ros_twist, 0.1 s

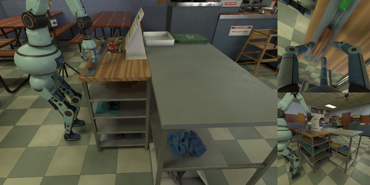R 358 -139 888, 0 1 -100, 100 -1 0, 55, tips 0 -35 147, 31 18 147, -30 18 147. Base. Camera 664 -1225 1332, 3 83 -56, 100 -4 0

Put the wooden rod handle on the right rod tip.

twist: {linear: {x: 0.000, y: 0.000, z: 0.000}, angular: {x: 0.00, y: 0.00, z: 0.00}}
gripper: {position: 0.055}
thumb: {thumb_x: 0.000, thumb_y: 0.000, thumb_z: 0.000}
index: {index_x: 0.000, index_y: 0.000, index_z: 0.000}
middle: {middle_x: 0.000, middle_y: 0.000, middle_z: 0.000}
cmd_vel: {linear: {x: 0.000, y: 0.000}, angular: {z: 0.00}}
